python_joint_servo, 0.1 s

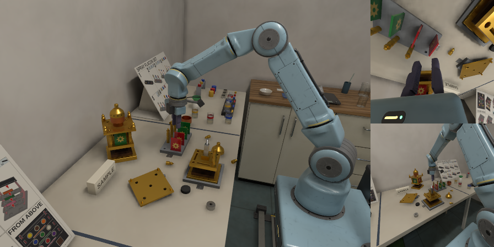R joints 22 33 17 93 -29 65 -65, 587 -107 133, 0 0 -100, -70 71 0, 23. Torso joints 508. Base. Camera 347 724 590, 22 -86 -46, -96 -26 3
arm.servo_j([0.392, 0.584, 0.288, 1.617, -0.503, 1.137, -1.128])
arm.gripper.move(0.023)
torso.move(0.508)
base.move(0.000, 0.000, 0.000)

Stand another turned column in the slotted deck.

arm.servo_j([0.401, 0.678, 0.273, 1.479, -0.528, 1.183, -1.180])
